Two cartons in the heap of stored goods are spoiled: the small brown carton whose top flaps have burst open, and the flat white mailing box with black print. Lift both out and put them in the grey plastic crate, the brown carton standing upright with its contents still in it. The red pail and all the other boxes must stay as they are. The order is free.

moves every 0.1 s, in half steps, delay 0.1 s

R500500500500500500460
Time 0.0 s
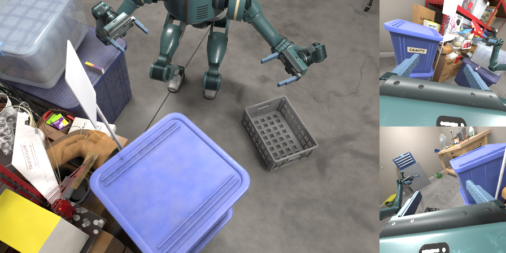C560 R451707463570508429429517431110e398767538 L579718437409507458458496591110e616765514

R494506497502502498460
R487514490507506495460
R474524482512512490461
R463536474516518486500
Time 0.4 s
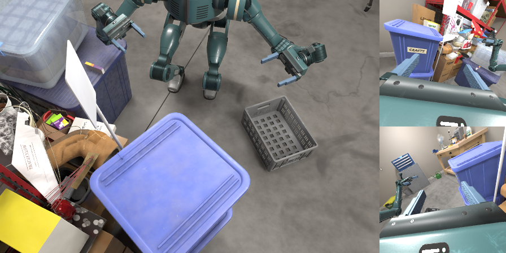C560 R449709461568508428428522434083e398768539 L579718437409507458458496591110e616765514

R456544471519522483500
R452548469521524483500
R452548469521524483500
R452550469521524481500
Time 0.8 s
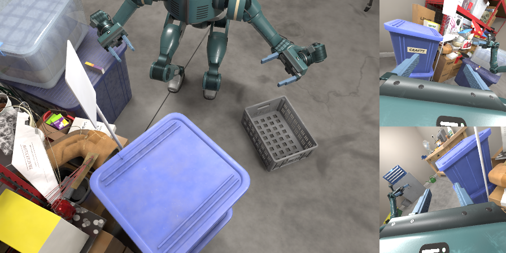C560 R440719455557512419422539451058e399771545 L579718437409507458458496591110e616765514

R452554469521524481500
R450558470519524481500
R450562470519524483500
R447566472519526483500
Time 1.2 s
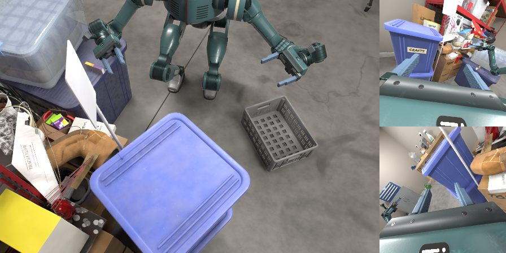C560 R429731448543517412422557473058e402775549 L579718437410507458458496591110e616765514

R447574474517528482500e530526515
R447580474515528482500
R447584476513528482500
R447588478513528482500
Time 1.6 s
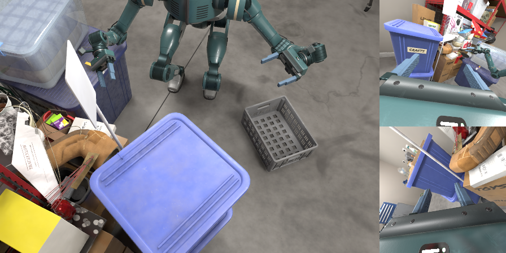C560 R417748442527524407428569497058e407780552 L579718437410507458458496591110e616765514

R446594480511530481500
R446596480511530483500
R450592483510528485500
R452588483508526485500
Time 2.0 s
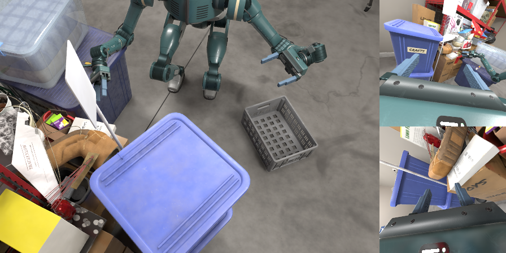C560 R406769438510530405439577518058e416786555 L579719437410507458458496591110e616765514

R460572486506522487500
R473552492505516491500
R486528496505510497500
R494512497502504498500
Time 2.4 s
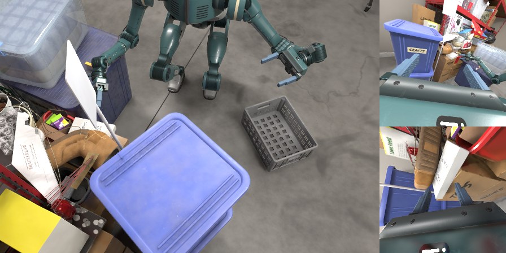C560 R398783435499534406449581529058e422788554 L579718437410507458458496591110e616765514

R498500500
hold
hold
hold
R507502495497500495500
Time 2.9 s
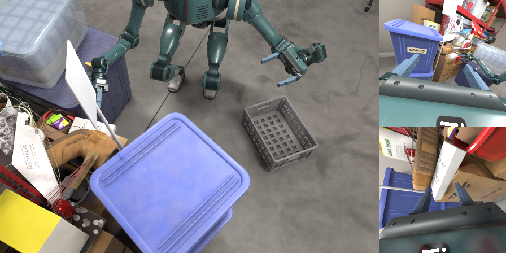C560 R398783435498534406450581530058e423789554 L579718437410507458458496591110e616765514

R514506488494502489500
R525512479488504482500
R532514474483504475500
R537516471482504473500
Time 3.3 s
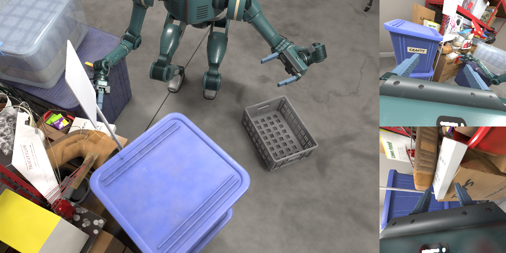C560 R401785432499529404457586527058e427790552 L579718437410507458458496591110e616765514

R539518469480504471500
R539516469480504471500
R537516471480504471500
R535514471480504473500
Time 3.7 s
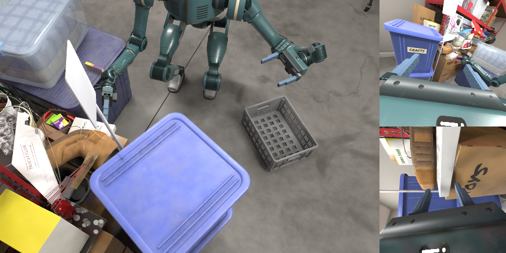C560 R410789425501513401481597512058e435791549 L579718437410507458458496591110e616765514

R533514470483502475500
R524510471487502480500
R515508470492502487500
R509504467495502493500
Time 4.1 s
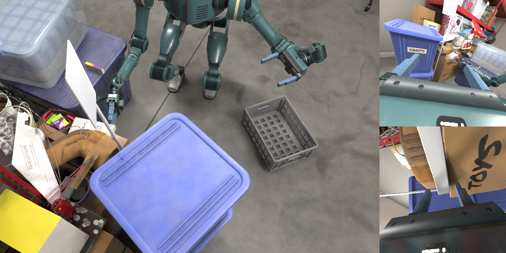C560 R416791420500502400497600502058e435791547 L579718437410507458458496591110e616765514

R505502468498500498493
R500500470
R500500472500500500493
R498498471498500500493
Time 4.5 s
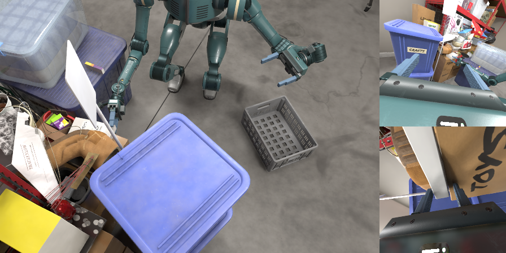C560 R417792413500501400500600501050e437789541 L579718437410507458458496591110e616765514

R494494471498502500493
hold
R488496486498502502493
hold
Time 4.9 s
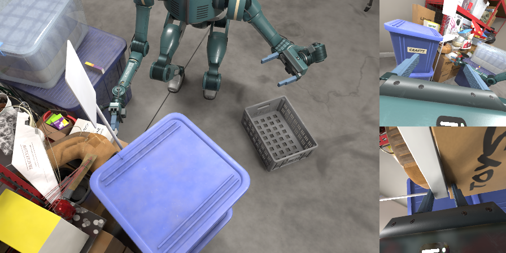C560 R419793409501501400500600501041e437787536 L579718437410507458458496591110e616765514

hold
R485494494498502502493
R485494494498504502493
hold
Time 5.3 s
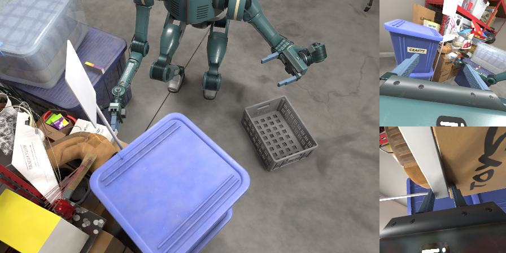C560 R419792409501501400500600501037e437787537 L579718437409507458458496591110e616765514

R485496494498504502493
hold
hold
hold
hold
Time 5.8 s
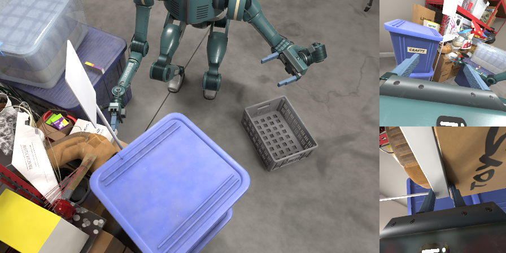C560 R419792409501501400500600501036e437787537 L579718437409507458458496591110e616765514

hold
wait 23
R487498494498504502492
hold
hold
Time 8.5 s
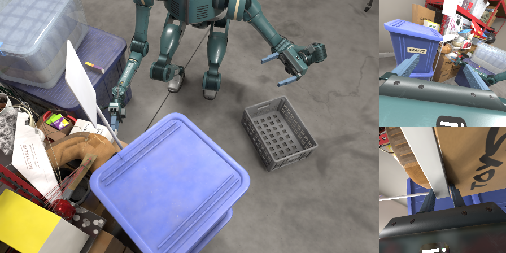C560 R419792409501501400500600501034e437787536 L579718437409507458458496591110e616765514

hold
hold
R487502494500502500493
hold
